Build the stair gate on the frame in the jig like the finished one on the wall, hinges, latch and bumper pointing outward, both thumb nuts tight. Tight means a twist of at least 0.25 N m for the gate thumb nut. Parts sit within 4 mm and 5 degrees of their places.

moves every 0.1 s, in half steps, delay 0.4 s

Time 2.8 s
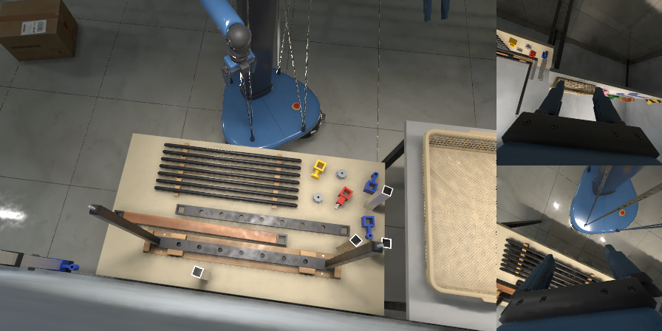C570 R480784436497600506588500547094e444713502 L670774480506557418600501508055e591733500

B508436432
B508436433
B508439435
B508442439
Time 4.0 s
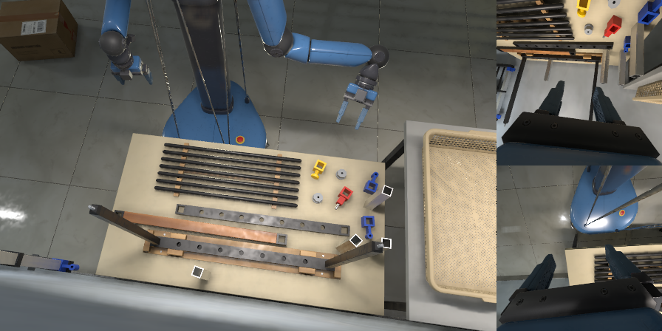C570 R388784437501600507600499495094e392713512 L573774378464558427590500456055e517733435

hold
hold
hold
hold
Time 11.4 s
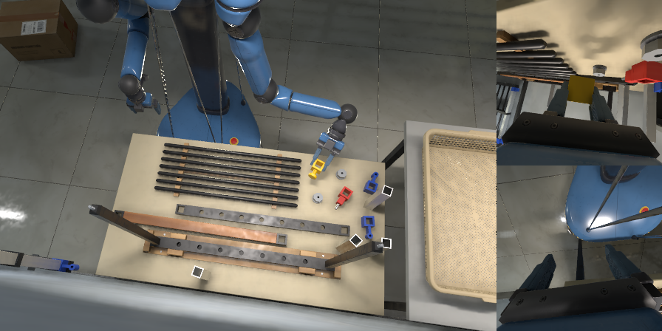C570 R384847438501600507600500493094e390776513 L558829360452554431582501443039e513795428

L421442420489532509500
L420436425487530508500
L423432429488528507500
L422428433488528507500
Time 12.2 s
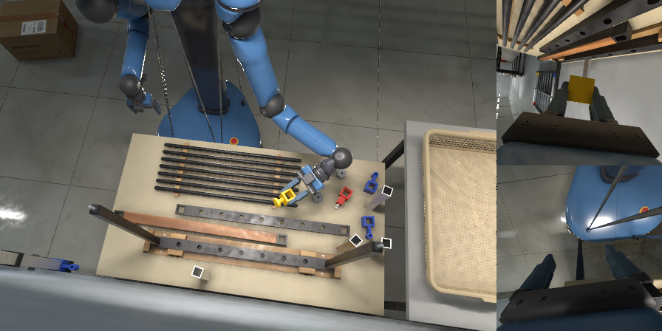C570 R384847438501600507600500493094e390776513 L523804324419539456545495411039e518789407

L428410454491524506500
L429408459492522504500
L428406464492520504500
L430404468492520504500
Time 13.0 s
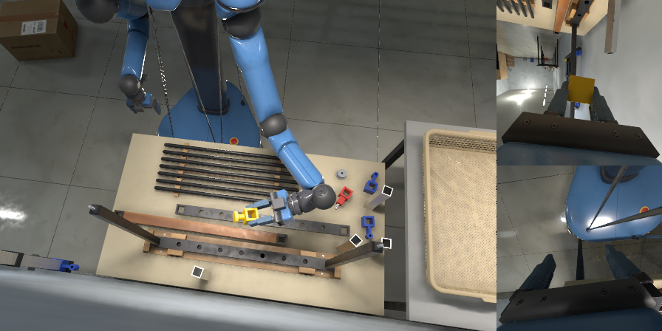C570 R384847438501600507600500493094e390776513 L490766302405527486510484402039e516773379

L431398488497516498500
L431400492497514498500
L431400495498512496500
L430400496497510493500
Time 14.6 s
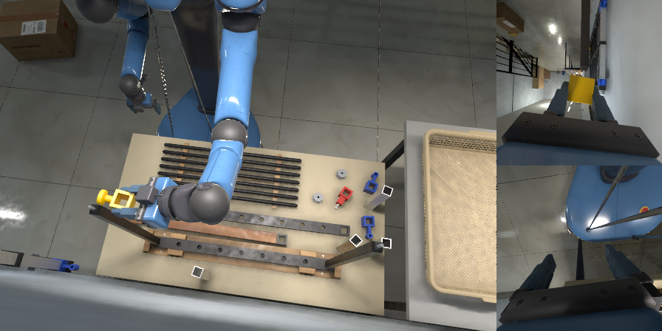C570 R384847438501600507600500493094e390776513 L420686297413548513479489403039e477710347

L497504498
hold
hold
L500518500
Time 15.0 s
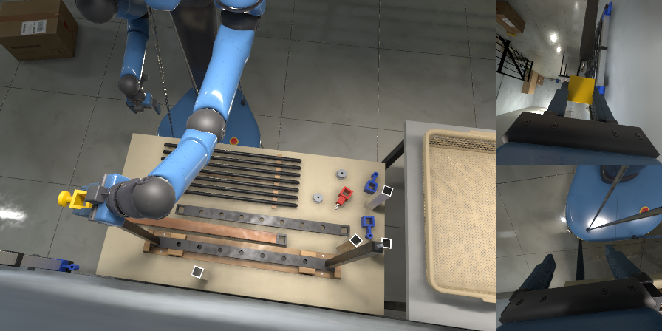C570 R384847438501600507600500493094e390776513 L404687297419557512485500401039e468704349

L500538500500502500500
L500542500
L501534498
L500526500
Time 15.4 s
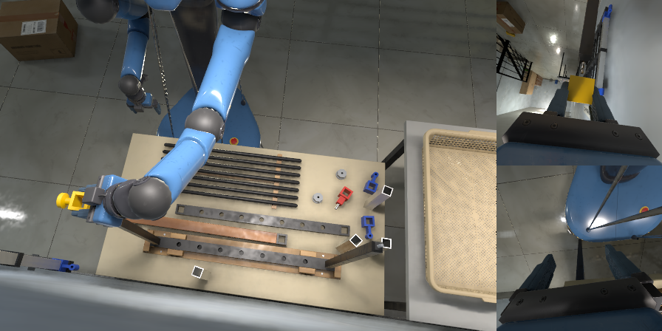C570 R384847438501600507600500493094e390776513 L405688296419557511486500401039e468706349

L499522502
L499522502
L500524500
L500538500
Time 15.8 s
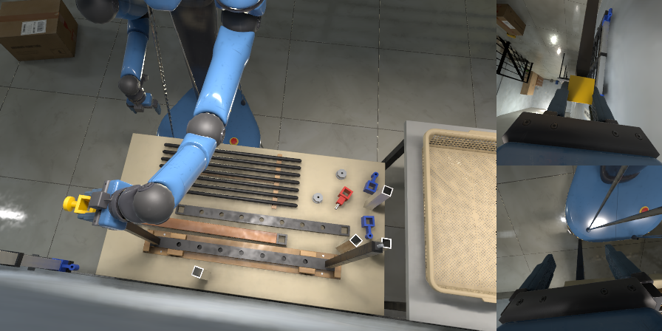C570 R384847438501600507600500493094e390776513 L405696296419557512485500401039e468713349

L502556501
L500580500
L500598500
L500606500
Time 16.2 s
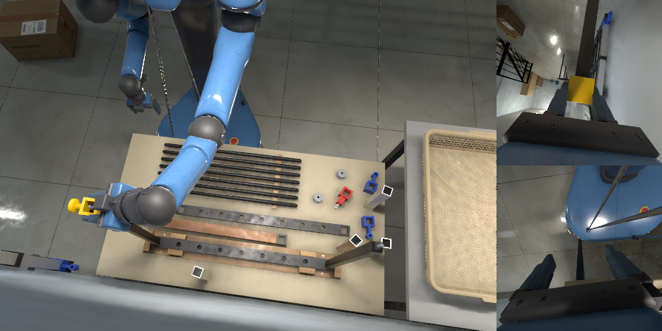C570 R384847438501600507600500493094e390776513 L404702296419557512485500401039e468719350

L500608500
L502608501
L502608501
L500608500
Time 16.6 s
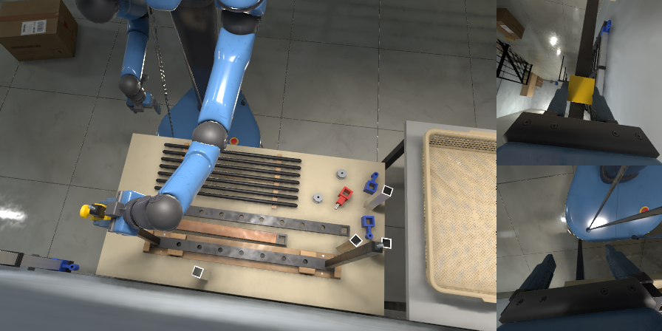C570 R384847438501600507600500493094e390776513 L404721296419557512485500401039e469735353

L500608500
L500608500
L500606500
L500606500
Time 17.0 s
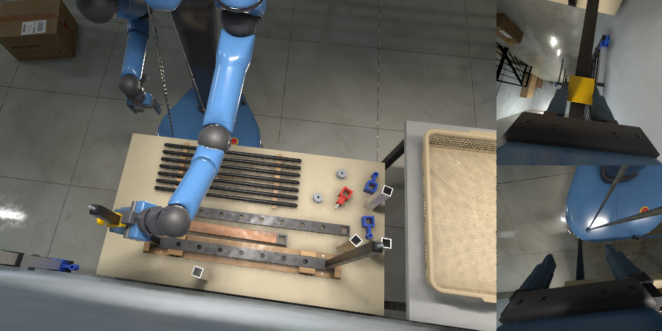C570 R384847438501600507600500493094e390776513 L405746296419557512485500401039e471749359

L500608500
L502606501
L502600501
L500582500
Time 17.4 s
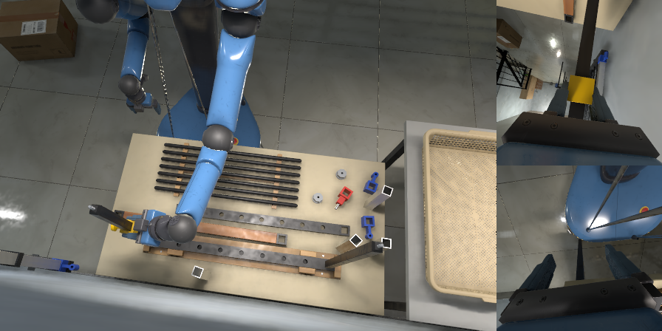C570 R384847438501600507600500493094e390776513 L404770296419557513485500401039e472758364

L501556498
L500530500
hold
hold
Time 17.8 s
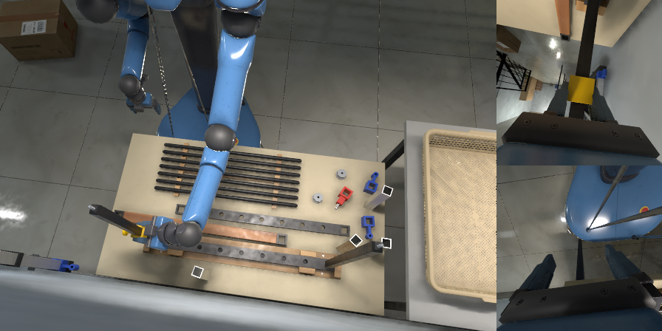C570 R384847438501600507600500493094e390776513 L405793296419557513485500401039e473761366

hold
hold
hold
L500498500
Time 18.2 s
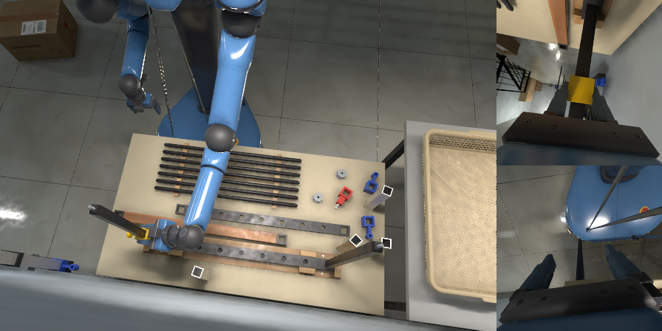C570 R384847438501600507600500493094e390776513 L405799296419557512485500401039e473761366

hold
L500498500
L500498500
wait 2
R500502500 L500502500
R500512500e500512500 L500510500e500514500
R500524500e500526500 L500522500e501528503
R500534500e500536500 L500536500e501538503
R500544500e500540500 L500544500e500540500
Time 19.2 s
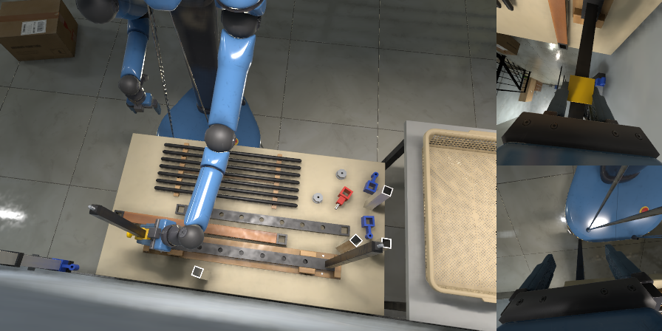C570 R384847438501600507600500493094e390776513 L404799296419557512485500401039e473761366

R500550500e498542499 L500550500e500542500
R500548500e498542499 L500548500e500540500
R500542500e500540500 L500542500e500540500
R500538500e500540500 L500538500e500540500
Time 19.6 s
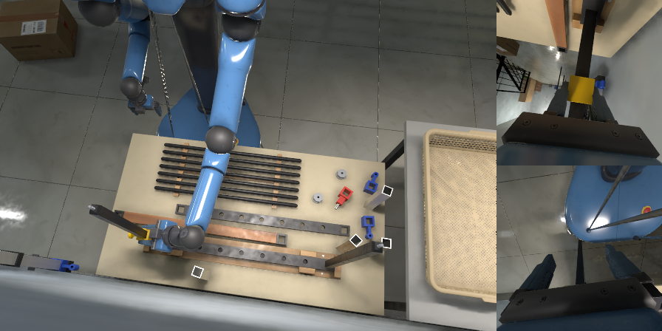C570 R384853438501600507600500493094e390783513 L404806296419557512485500401039e473769366

R500538500e500540500 L500538500e500542500
R500538500e500540500 L500538500e500542500
R500538500e500540500 L500538500e500542500
R500540500e500540500 L500540500e500542500
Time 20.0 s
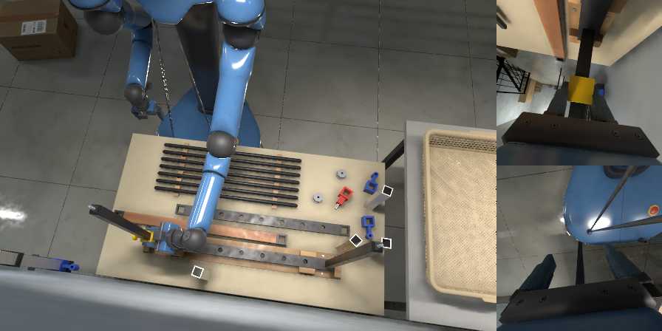C570 R384864438501600507600500493094e390792513 L404816296419557512485500401039e473778366

R500542500e500540500 L500540500e500542500
R500538500e500540500 L500538500e500542500
R500540500e500540500 L500540500e500542500
R500540500e500540500 L500540500e500542500
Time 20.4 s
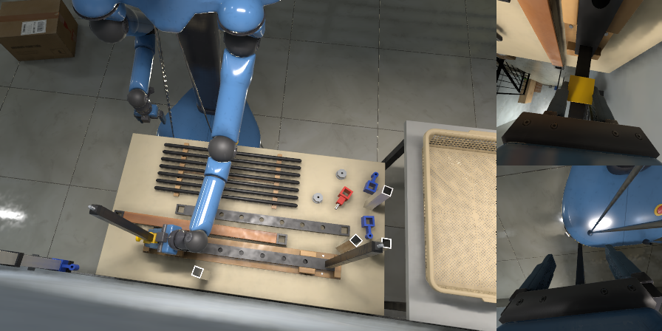C570 R384874438501600507600500493094e390802513 L404826296419557512485500401039e473787366

R500530500e499540502 L500530500e501542503
R500516500e501528503 L500516500e501532503
hold
hold
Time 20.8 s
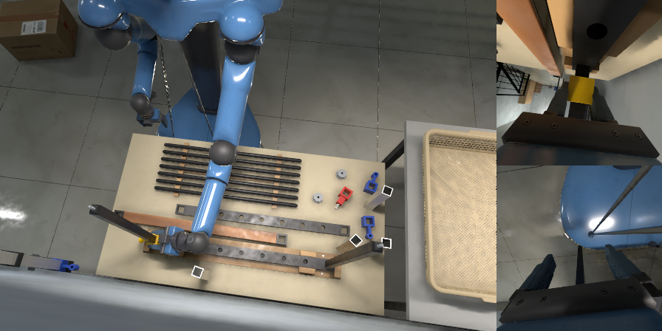C570 R384882438501600507600500493094e390811513 L404834296419557512485500401039e473796366

R500502500
hold
hold
L500502500
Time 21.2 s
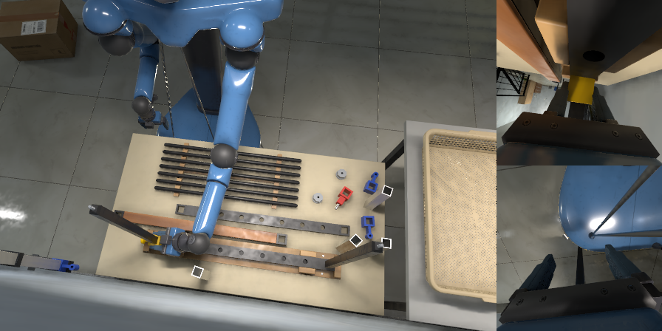C570 R384885438501600507600500493094e390815513 L404837296419557512485500401039e473800366

L500504500500500500514
hold
hold
hold
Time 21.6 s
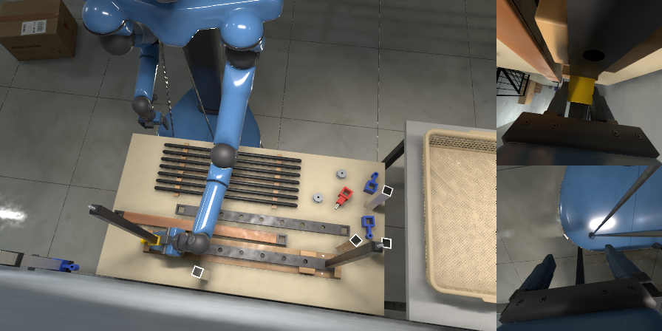C570 R384886438501600507600500493094e390815513 L404838296419557512485500401039e473800366

hold
hold
hold
hold
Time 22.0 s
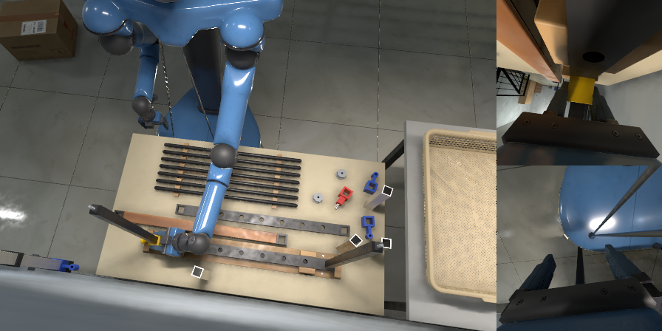C570 R384886438501600507600500493094e390815513 L404838296419557512485500401053e473800366

L519480496
L541458493
L554446491500498500500
L565446489500492500494
L586464483503476495500
L604486481506460492500
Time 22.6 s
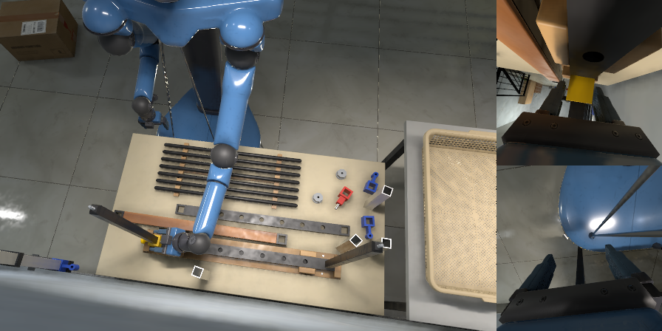C570 R384886438501600507600500493094e390815513 L409833295419557512485500401053e475801366

L614498485507450490500
L620502489507446490500
L624500494504444493500
L626498498502442494500
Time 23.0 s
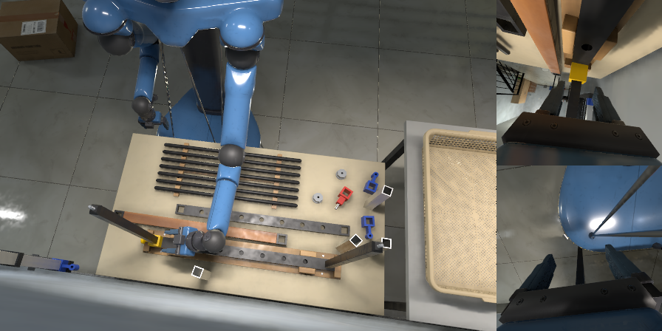C570 R384886438501600507600500493094e390815513 L424826292420560502499501400050e484808370

L628496504502442494500
L629492509503444495500
L631490513502444497500
L631490516501444496500
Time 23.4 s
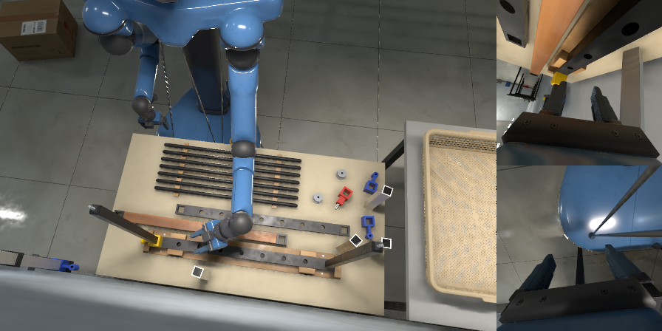C570 R384886438501600507600500493094e390815513 L452825291429565472540504409047e494819383

L632488519501444496500
L632486522499444497500
L631486523499444497500
L632486526499444497500
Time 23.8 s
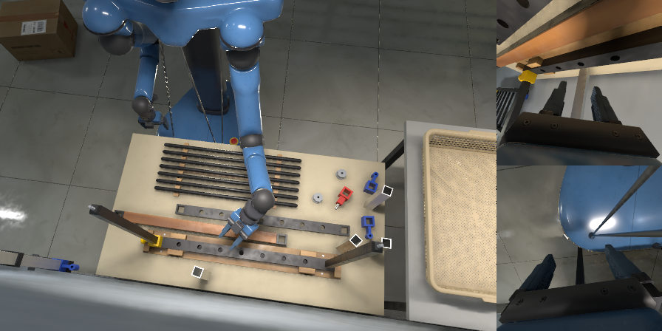C570 R384886438501600507600500493094e390815513 L481824293450568446576504435047e500826394

L631486530498446496500
L632484533498446496500
L632486536498444496500
L631486538497444498500
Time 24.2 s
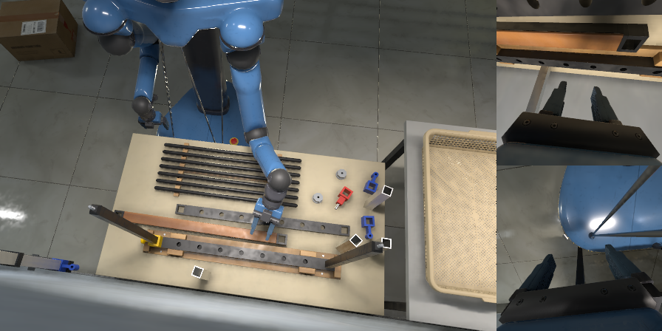C570 R384886438501600507600500493094e390815513 L511820299479568430596502473047e504829401

L630486539497446498500
L631486542497446498500
L631484545496446495500
L630484547496446495500
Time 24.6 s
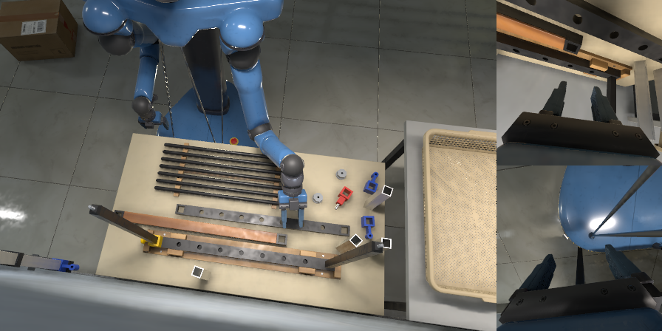C570 R384886438501600507600500493094e390815513 L540817307511567426599500515047e508830405

L628486550496446495500
L625484550496446495500
L621484550494448494500
L610484548496454492500
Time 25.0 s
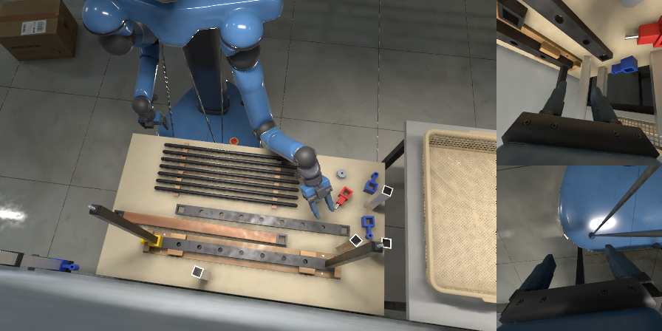C570 R384886438501600507600500493094e390815513 L569813317542564435584500554047e513829405

L587486539499464494500
L559490527501476496500
L528496512499488497500
L509498501
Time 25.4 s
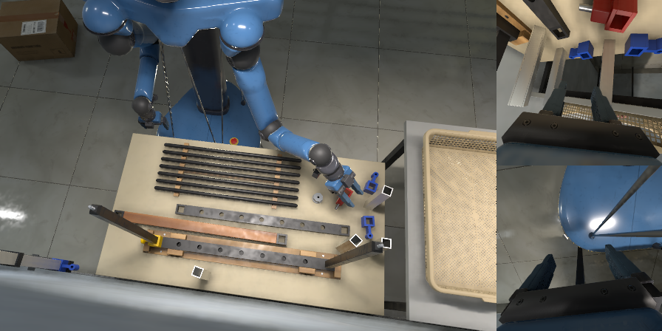C570 R384886438501600507600500493094e390815513 L596810329566560454557500583047e520826403

hold
hold
hold
hold
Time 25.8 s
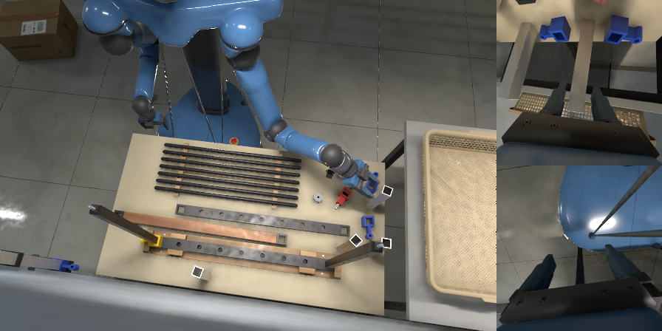C570 R384886438501600507600500493094e390815513 L607808334574558465543500590047e523824402

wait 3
L510520492
L521538487500498500500
L521540490
L517532492
L514528493
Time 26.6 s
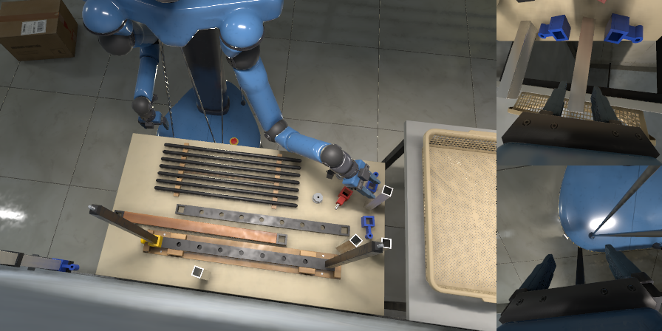C570 R384886438501600507600500493094e390815513 L608810333574557465543500590047e523824402

L512524493
L508514496
hold
hold
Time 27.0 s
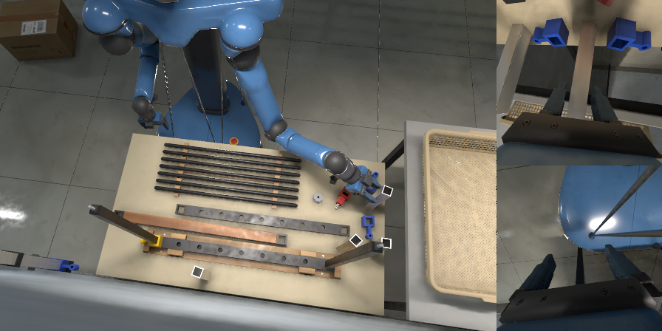C570 R384886438501600507600500493094e390815513 L612818331574558465542500591047e523825403

L499498502500500500460
L499498502500500500460
L500498500500500500460
hold
L500500500500500500462
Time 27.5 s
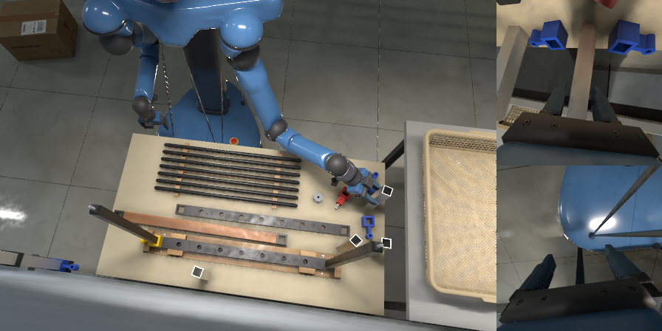C570 R384886438501600507600500493094e390815513 L613820331574557465542500591047e523825403

hold
hold
hold
hold
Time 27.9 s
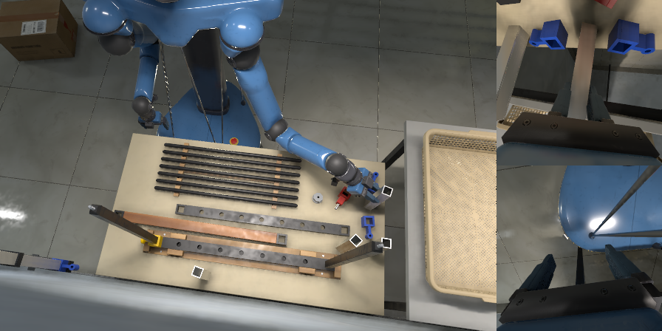C570 R384886438501600507600500493094e390815513 L613820331574557465542500591032e523825403

hold
L500474500
L498446499
L495434497500502500500
L486434496
L460436485498506499500
L431440473497512498500
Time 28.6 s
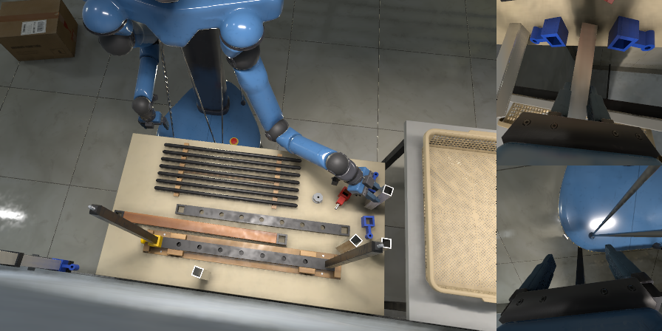C570 R384886438501600507600500493094e390815513 L613814331574558465543500591032e524823401

L410444466497514498500
L400442462497516498500
L398442462495516497500
L398440462494518498500
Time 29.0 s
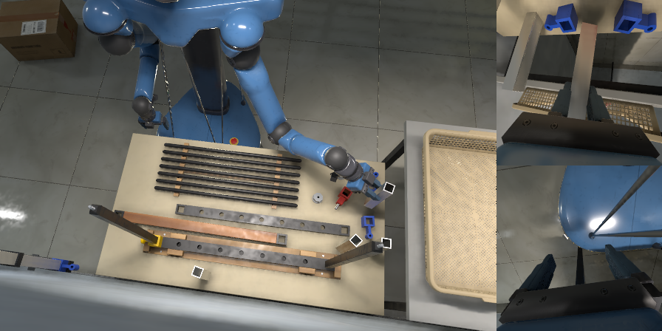C570 R384886438501600507600500493094e390815513 L604800327572557461547501588032e525821396

L396438464494518498500
L395438466494518498500
L395438466491518499500
L397436467491518499500
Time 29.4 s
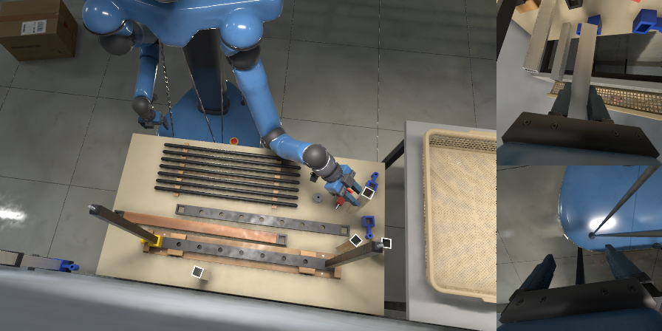C570 R384886438501600507600500493094e390815513 L582788319568554450558503581032e518820390

L399436468491518499500
L399434468491518499500
L396434469493518500500
L395436470493518500500
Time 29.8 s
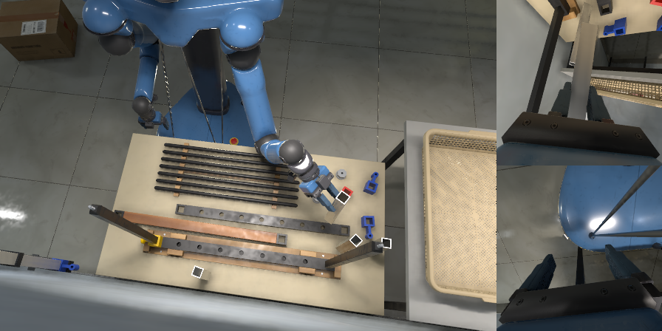C570 R384886438501600507600500493094e390815513 L558774311561550438569506572032e511816381

L394438472490520501500
L394438475492520502500
L394436475493520500500
L393438476493522500500
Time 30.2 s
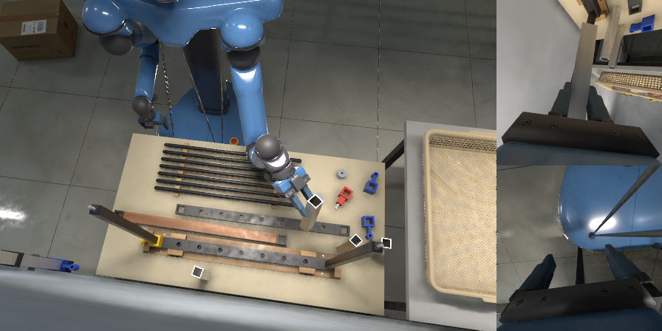C570 R384886438501600507600500493094e390815513 L535759304551546428578510562032e501808371

L391440475493522500500
L393440476491520499500
L398440480491520499500
L407444484494520498500
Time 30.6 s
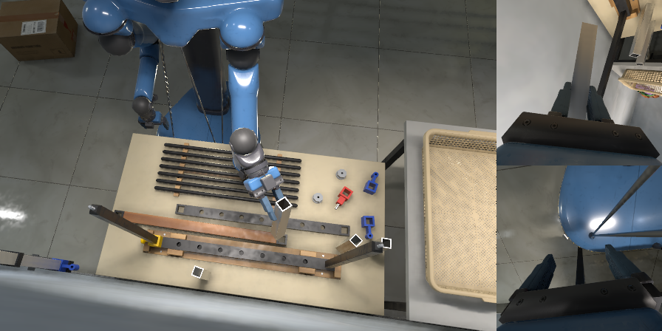C570 R384886438501600507600500493094e390815513 L511746299539542418587514548032e489799363

L428456488494514498500
L452470492496510499500
L476484496
hold
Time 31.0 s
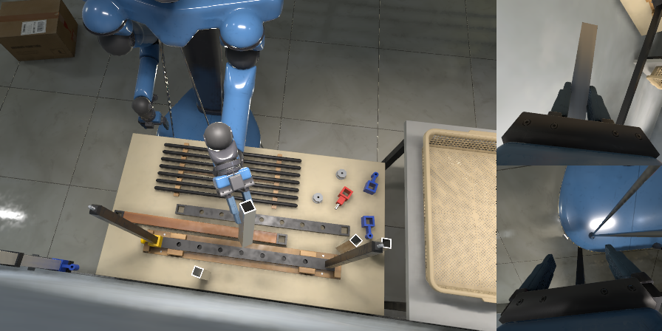C570 R384886438501600507600500493094e390815513 L488733294526537411593515533032e476790359

hold
hold
L500500500498500499500
hold
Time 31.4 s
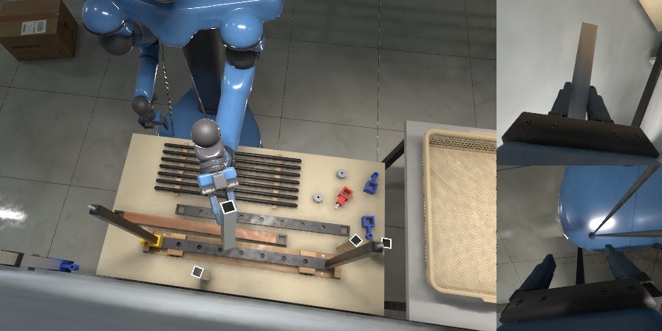C570 R384886438501600507600500493094e390815513 L481729293522536409594515529032e472787358

R500496500 L502496501
R500484500e499484502 L502484501e501484498
R500470500e500468500 L500468500e500468500
R500458500e500458500 L499456502e500458500
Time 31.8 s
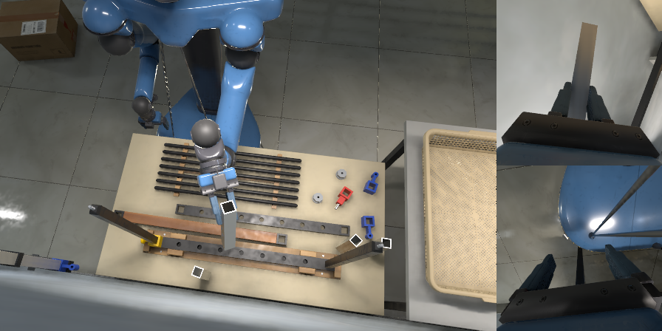C570 R384886438501600507600500493094e390815513 L482729292522535409595515529032e472787358

R500450500e499456502 L499448502e499450497
R500448500e499456502 L500448500e499448494
R500456500e500458500 L500456500e501456498
R501460503e500458500 L502458501e500460500
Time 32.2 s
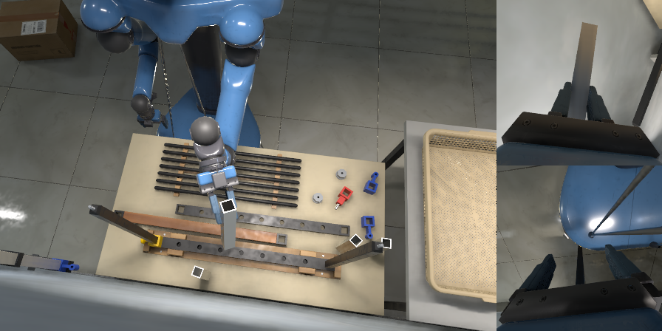C570 R384879438501600507600500493094e390809513 L482723292522535409595515529032e472781358

R500460500e500460500 L502458501e500460500
R500460500e500460500 L501458503e500460500
R500460500e500460500 L499460502e500460500
R500466500e500460500 L500464500e501466503
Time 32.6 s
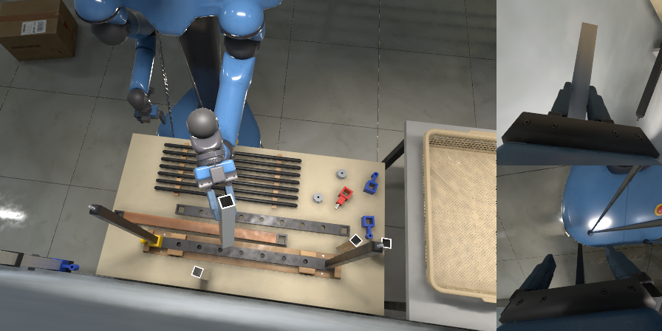C570 R384869438501600507600500493094e390799513 L482712292522535409595515529032e472770357

R500478500e499468497 L500478500e501478506
hold
hold
hold
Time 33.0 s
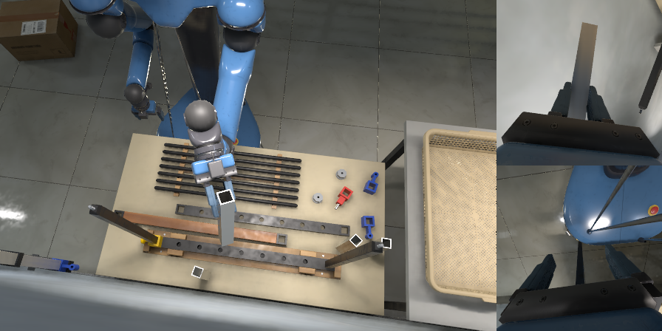C570 R384860438501600507600500493094e390790513 L482703292522535409595515529032e472762358

hold
hold
L479482503501502503500
L455466503499506504500
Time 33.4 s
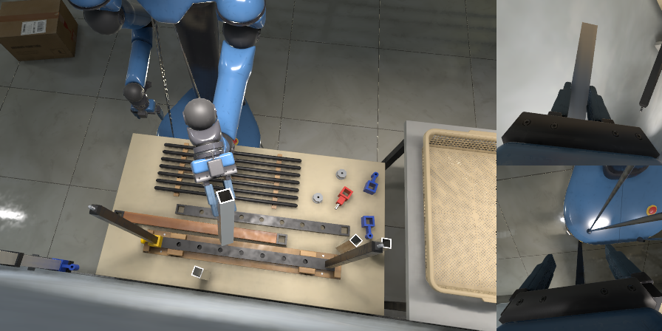C570 R384859438501600507600500493094e390788513 L482703292522535409595515529032e472761358

L431446506498510503500
L416430506497514501500
L408422504499518497500
L406422500499520494500
